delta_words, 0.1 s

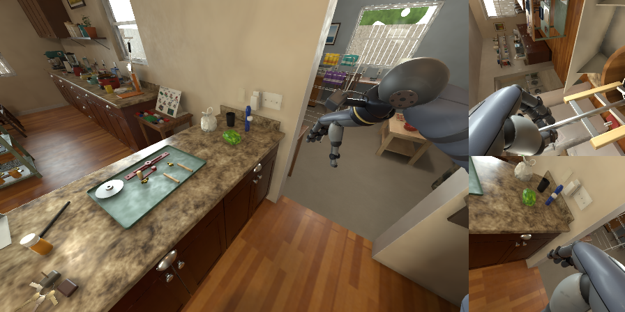R 246 255 363, 0 100 0, -12 0 99, 96, tips 15 -12 123, 21 106 124, 4 106 125, -13 107 122, -28 104 102. L -825 206 20, -41 58 -70, 85 -3 -52, 4, tips 16 -40 124, 22 -59 124, 4 -58 123, -10 -30 82, -21 -39 59. Base. Camera 1512, 0 61 79, 100 0 0

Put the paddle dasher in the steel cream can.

R right 0 L right 1 down 6 near 1 tipright 1 close 4t501485494i499507497m501506497r500500501 B500500500
